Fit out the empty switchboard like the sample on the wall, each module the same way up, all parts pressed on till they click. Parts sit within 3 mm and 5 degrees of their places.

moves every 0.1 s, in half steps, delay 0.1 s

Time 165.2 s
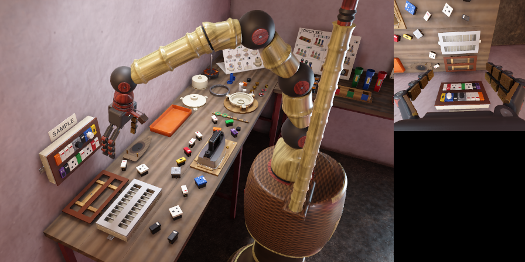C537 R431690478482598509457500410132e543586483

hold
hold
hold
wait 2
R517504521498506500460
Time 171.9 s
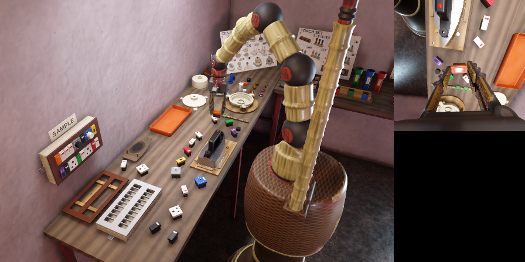C537 R526739610499600501403499526043e564596542

R435458411
R423480395498504500500
R420494388
R420498390498504502500
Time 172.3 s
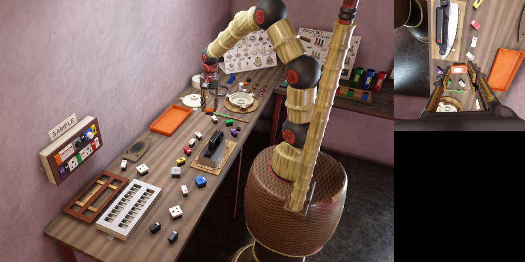C537 R513728594501600501404500528043e562590529

R420504390498504502500
R420510390498504500500
R420514390498504500500
R419518392498504502500
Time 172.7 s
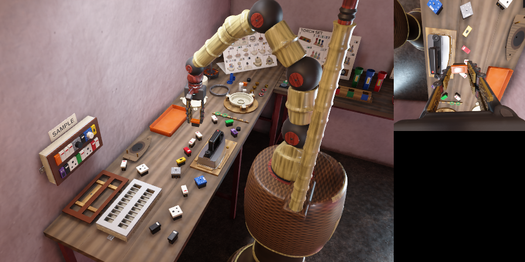C537 R496729570501600501405500530043e556589520

R421522392
R421522392496504503500
R421522392
R421520394498504502500
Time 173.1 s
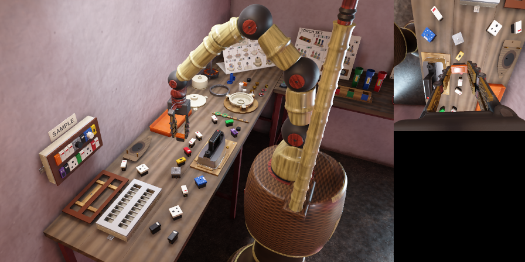C537 R478734547501600501406500533043e547591512

R421520394498504502500
R421520394498504502500
R421522394498504502500
R421522394498504502500
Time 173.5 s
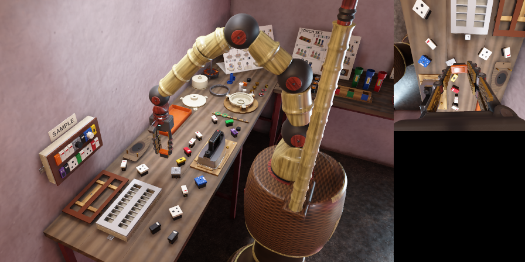C537 R461738525501600501407500536043e535596504

R421520394496504503500
R421520394496504503500
R421522394498504502500
R423522393
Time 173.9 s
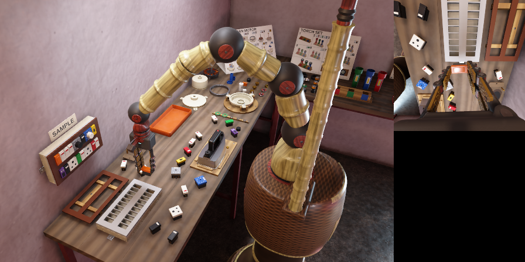C537 R443743502500600501408500539043e523604495

R421520394498504502500
R423520393
R422520396498504502500
R426522399498504502500
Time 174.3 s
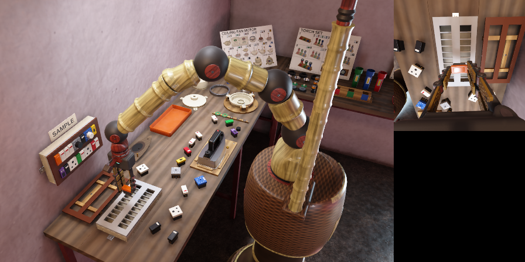C537 R426748479501600501409500541043e511615484

R435526413
R451528432498502502500
R474528460
R489524484
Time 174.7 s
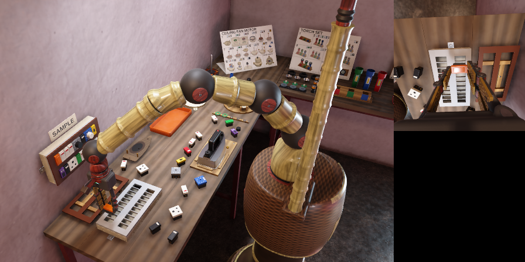C537 R412755460501600501410500543043e501628474

R500514498
hold
hold
hold
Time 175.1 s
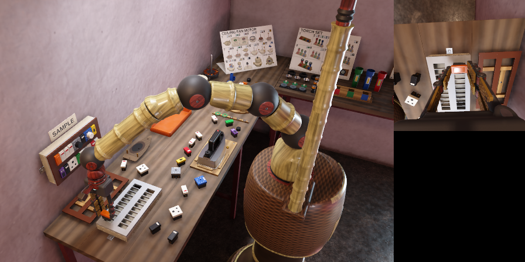C537 R410758458500600500410500543043e500631473

hold
hold
R505496503
hold
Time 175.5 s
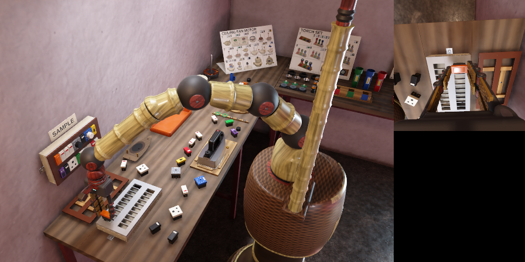C537 R410758458500600500410500543043e500631473

hold
hold
R502496502
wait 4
R504500501
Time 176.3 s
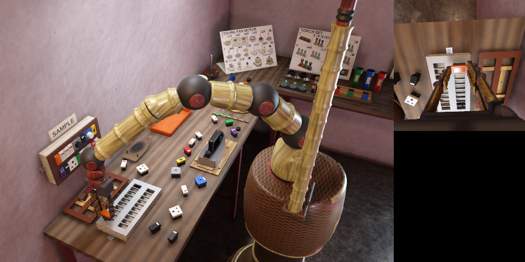C537 R411758458500600500410500543043e500631473

R505508503
R505514503
R502516502
R502516500
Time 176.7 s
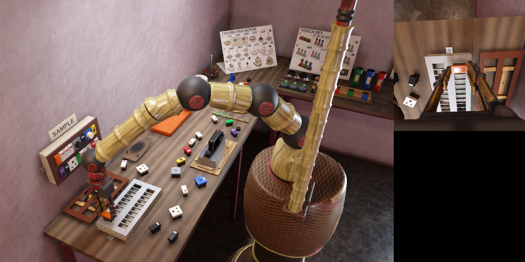C537 R411761459500600500410500543043e499632473

R502516500
R502518500
R502522500
R502528500
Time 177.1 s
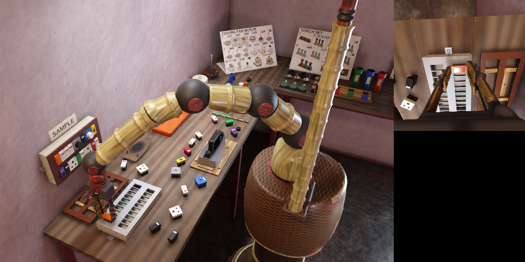C537 R411764459500600501410500543043e498635473

R502526500
R502528500
R502530500
hold
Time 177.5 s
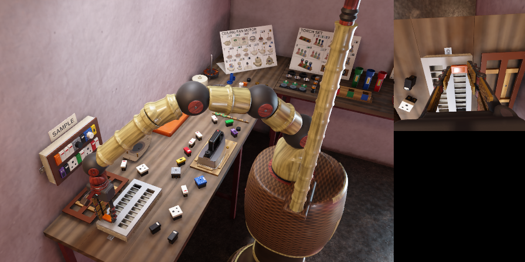C537 R411766459500600501410500543043e497637473

hold
hold
hold
R504508499
R504500499
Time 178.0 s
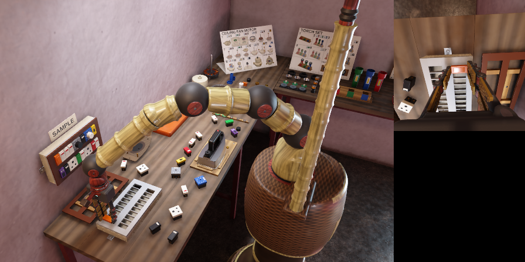C537 R411767459500600501410500543043e496638473

R504494499
R504492499
hold
hold
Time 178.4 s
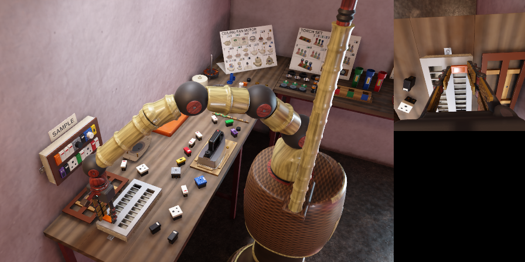C537 R411767459500600501410500543043e497636473

hold
R502492500498500500515
R502494500
hold
hold
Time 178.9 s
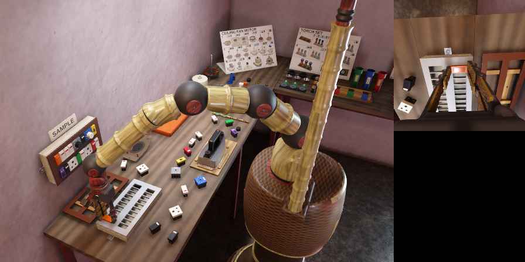C537 R411767459500600500410500543043e497636473

hold
hold
R504496501
hold
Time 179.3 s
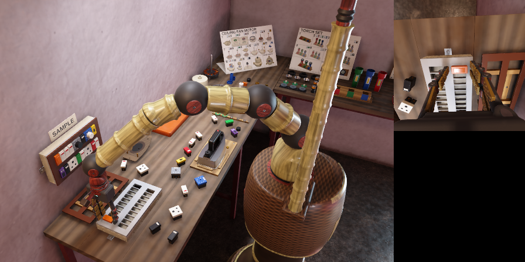C537 R411767459500600500410500543058e497636473

hold
hold
R507476503500498500500
R514458507500490500500
R537454521500468502500
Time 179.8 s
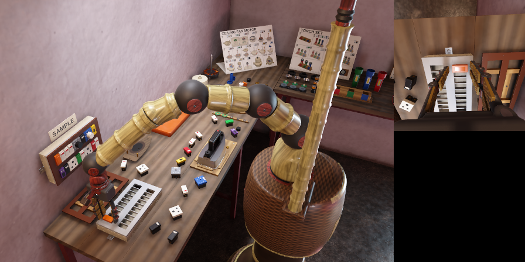C537 R411764459500600500409500542058e498635473

R567466537500444500500
R585478548500426500500
R590486553500418500500
R592492553502416498500
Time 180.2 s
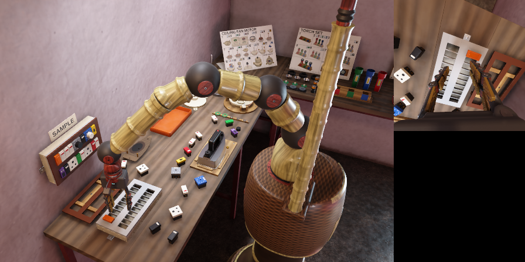C537 R428758468499600500400499491058e509619478

R592492553502416498500
R592492553502414498500
R595492554502414500500
R595490554502414500500
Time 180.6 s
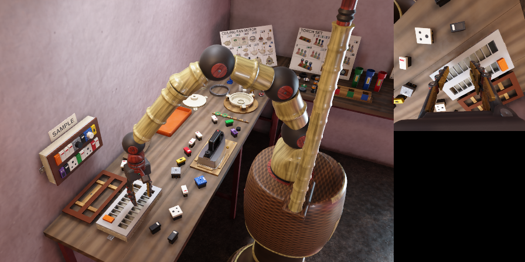C537 R445757478499600500420499440058e517611483

R595492554502416498500
R592492553502416498500
R590492553502416498500
R588492549502420498500
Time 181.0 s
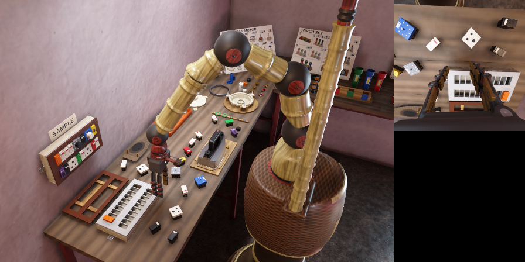C537 R465756490499600500471499404058e528602489

R581496547502426498500
R565508538502440498500
R546518527502456500500
R528524515502476500500
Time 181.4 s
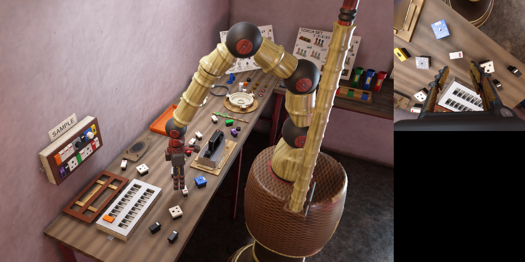C537 R480757498500600500520500402058e537598493

R509522506500492500500
R502512502
hold
hold
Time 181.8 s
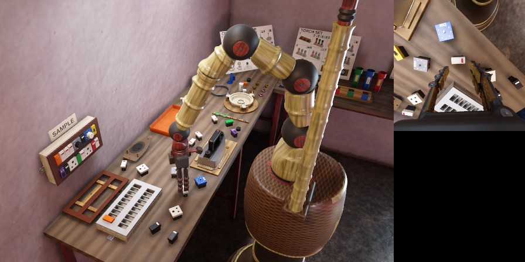C537 R482761500500600500527500404058e535600495

hold
R502520502
R501542504
R501546506
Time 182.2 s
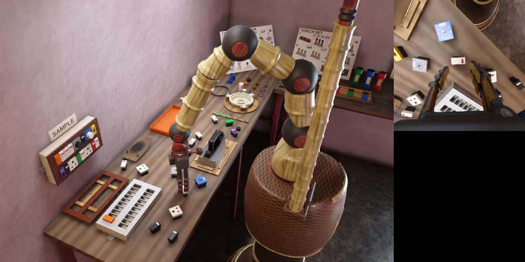C537 R483764500500600500527500404058e534601495

R501534504500500500475
R504518501
R504506501
hold
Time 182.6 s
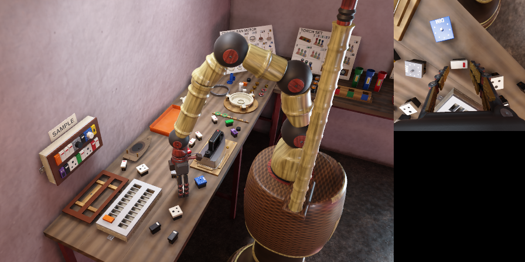C537 R482771500500600500527500404058e528606496

R502498500
hold
hold
hold
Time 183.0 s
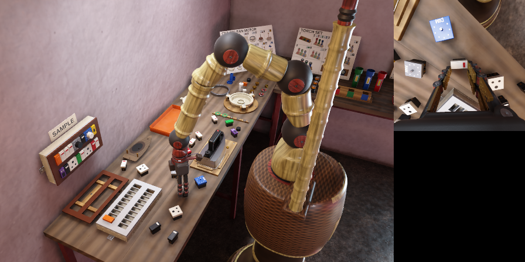C537 R482771500500600500527500404044e528607496

hold
R502472502
R498446498500504500500
R480434490500522500500
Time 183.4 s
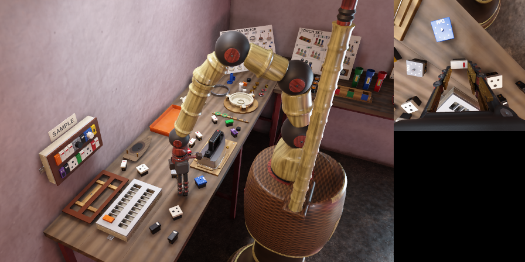C537 R482768500500600500527500404043e529605496

R461440479500542500500
R436456468500564500500
R420476459500580500500
R414488456498586500500
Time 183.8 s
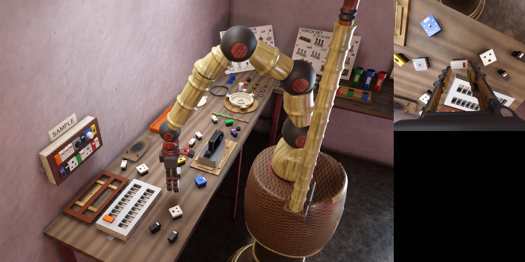C537 R471757495500600501490501400043e532600492

R412490457498586502500
R416490458498586502500
R418490458498588502500
R416490458498588502500
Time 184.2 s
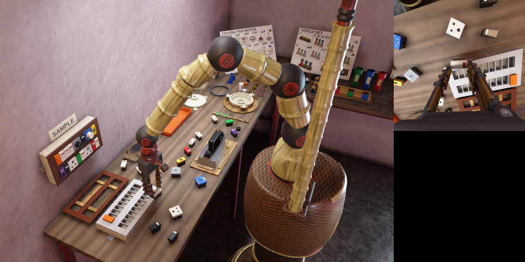C537 R452756485501600500432501426043e523606487

R414490458498588502500
R414490456498588502500
R415490456500586502500
R420490459500582502500
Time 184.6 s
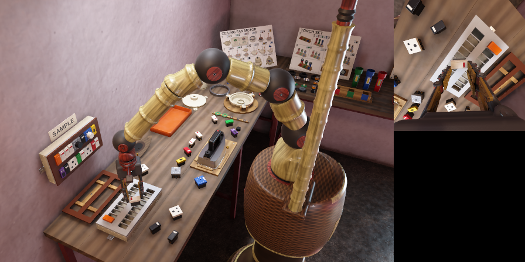C537 R433755476501600500401501483043e513614483

R425492462498578502500
R439500470498566502500
R454508477498550502500
R475516487501528504500
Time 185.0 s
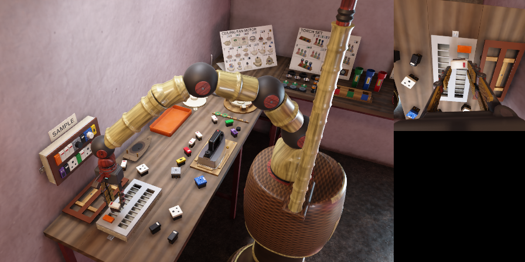C537 R417755468501600500406501535043e505623479

R493518495500512502500
R502510500
hold
hold
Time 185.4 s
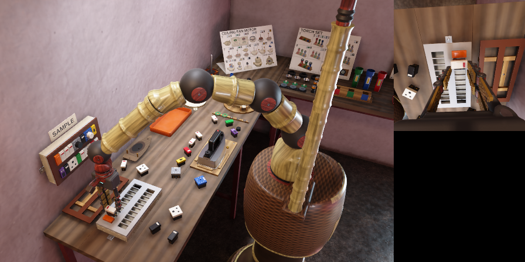C537 R415759467500600500410500544043e502628477

hold
R502502502
R502508502
R502514502
R502516500
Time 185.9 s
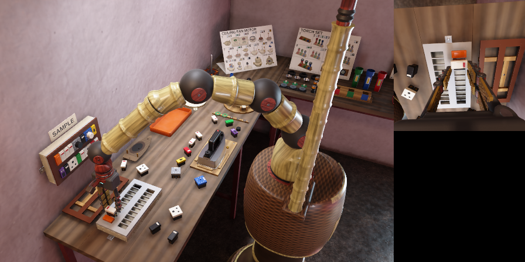C537 R415760467501600500410500544043e501629477

R502516500
R502518502
R502520502
R502524502
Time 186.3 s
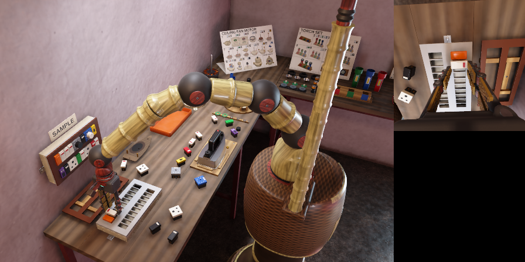C537 R415764467501600500410500544043e500631477

R502526500
R502526500
R502528500
R502530500
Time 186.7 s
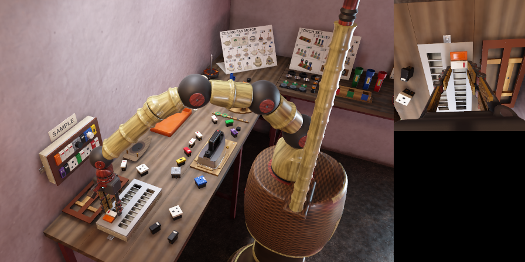C537 R415766467500600500410500544043e499633477

hold
hold
R502510500
R504500499
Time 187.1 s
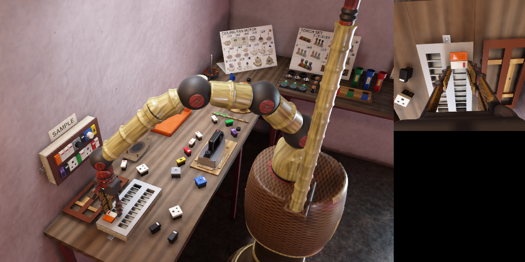C537 R415767467500600500410500544043e498635477

R504496499
R502494500
hold
hold
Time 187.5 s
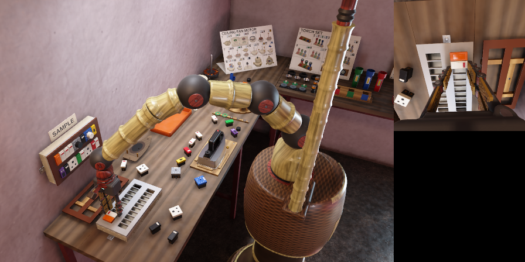C537 R415767467501600500410500544043e499633477

hold
R502494500500500502515
R502496500
hold
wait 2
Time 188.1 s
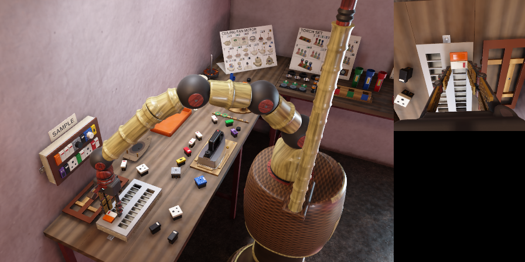C537 R415767467500600500410500544047e499633477

hold
hold
hold
R503476505500498500500
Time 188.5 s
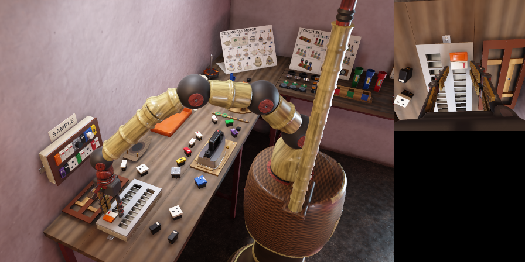C537 R415767467500600500410500544058e499633477

R503456516500490500500
R503452546500468500500
R505466576500444500494
R502478602500426500500
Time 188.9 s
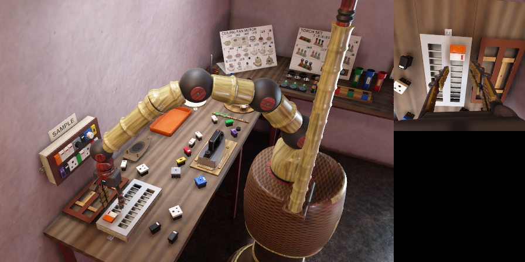C537 R415760473500600500404500528058e501628480

R500488612500416498500
R501490616502414498500
R501490616502414500500
R501488614502414502500
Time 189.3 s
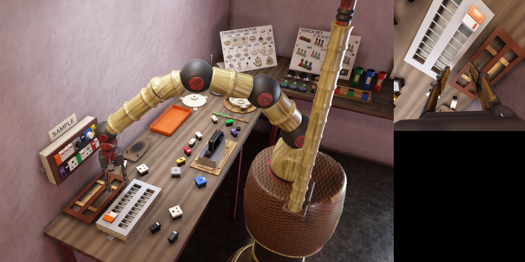C537 R415758498500600500405500468052e502627492

R501488616502412500500
R501488616502412500500
R501488614500414500500
R502490608500420500500
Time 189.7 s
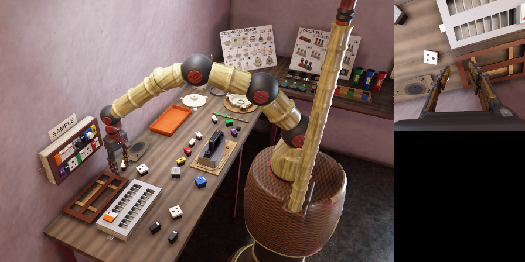C537 R414756522500600500444500417052e502628504

R502492598502428502500
R503506577502442502500
R501514557502456502500
R504524530502474500500
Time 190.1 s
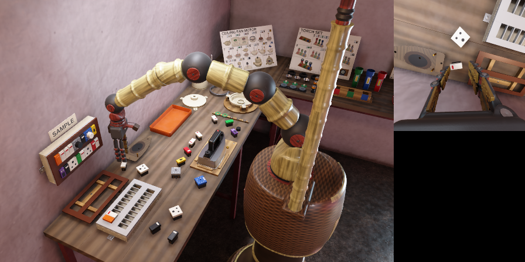C537 R414757541500600499490499401052e502631515

R502522512
R502512502
R504502499
hold
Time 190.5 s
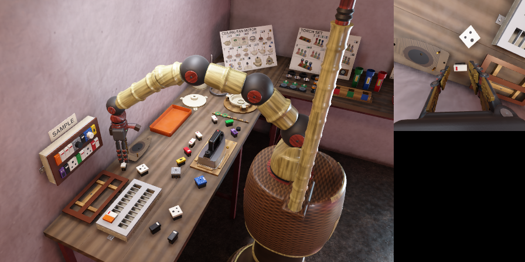C537 R414761544500600500497500400052e501635518

hold
R502518500
R503540495500502500500
R505546495
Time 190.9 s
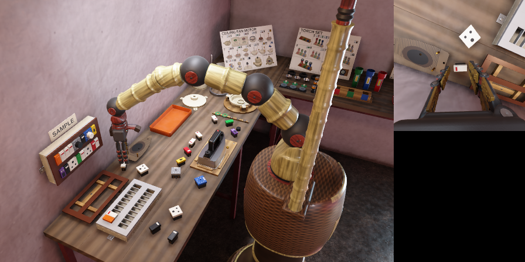C537 R414766544500600500497500400052e500638518

R502532498500502502481
R502516500
R504504499
hold
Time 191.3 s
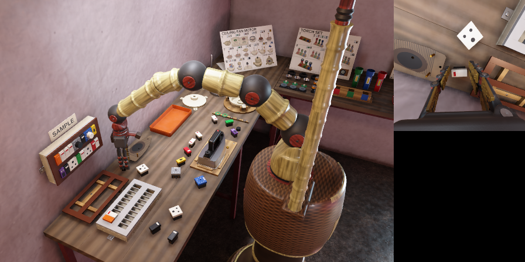C537 R414771543500600500496500400052e499640518

hold
R502498502
hold
hold
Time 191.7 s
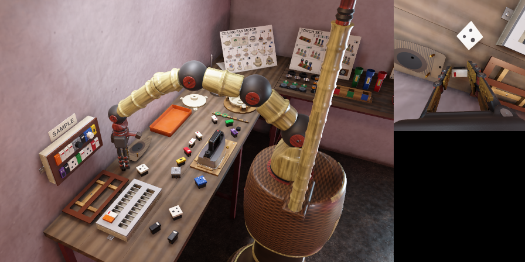C537 R414771543500600500496500400044e499640518

hold
R504472499
R503446493500496500500
R504426471500486500500
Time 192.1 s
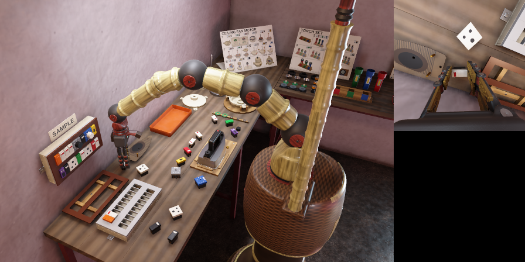C537 R414768543499600500496500400043e499639517

R509432443500474498500
R506452409500458500500
R506476380500444498500
R508492368500438498500
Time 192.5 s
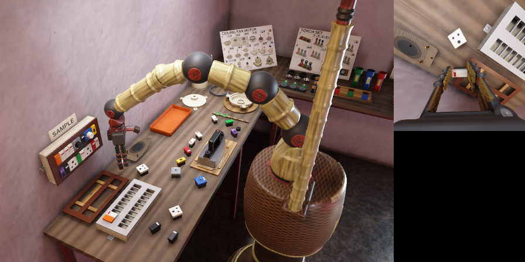C537 R415756528499600500521501402043e503629510

R508490368500438500500
R510490369498438500500
R510488371498438500500
R509492376498442498500
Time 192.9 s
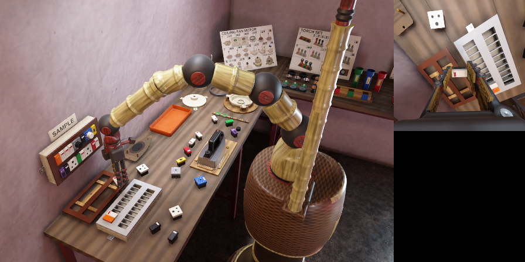C537 R416755499500600501563501422043e504624495

R507492384498446500500
R507500405498454500500
R506508427498466500500
R504518458498480500500
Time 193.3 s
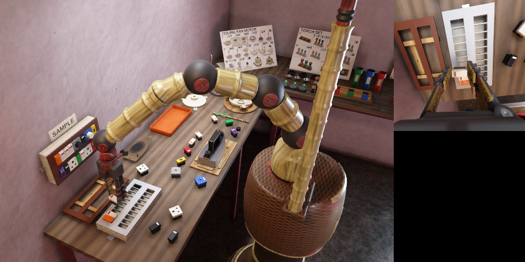C537 R417755476500600501587500451043e504623483

R503520483498492500500
R504510499
R503500504500500500500
R502494502
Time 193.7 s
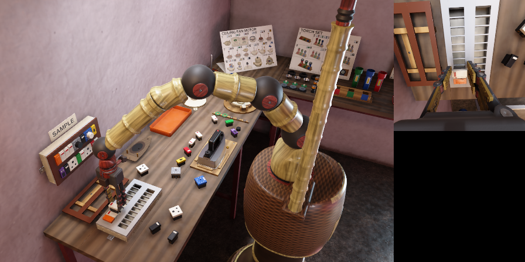C537 R417759472500600500590500456043e503626480

hold
hold
hold
hold
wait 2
